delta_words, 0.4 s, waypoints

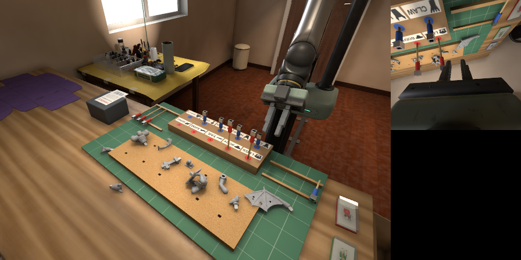R 210 341 441, -38 68 -62, 77 -14 -62, 22. Base. Camera 491, 0 61 79, 100 0 0

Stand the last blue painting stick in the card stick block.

R right 62 down 35 near 76 tipaway 22 ccw 2 tipright 13 B500500500
